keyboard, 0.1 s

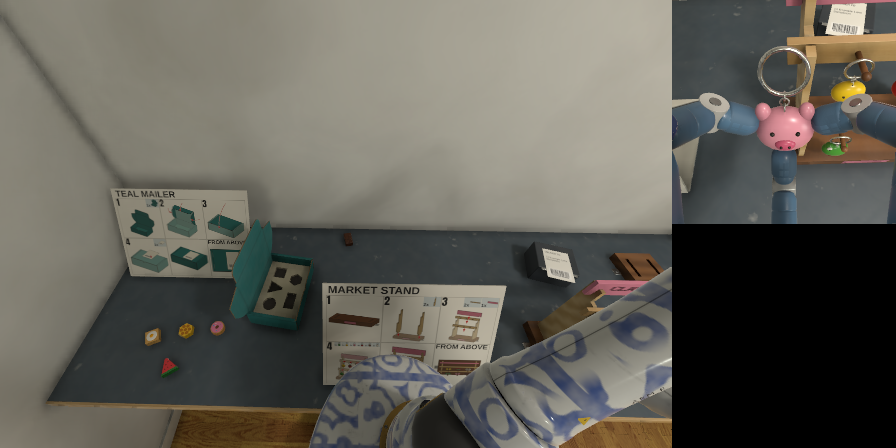R 563 611 205, 2 55 84, 84 44 -31, 31, tips 0 -26 133, 24 14 132, -15 8 133. Base. Head 2 48. Camera 1606, 0 74 67, 100 0 0

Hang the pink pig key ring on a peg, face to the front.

> d13 f17 s10 i3 x15
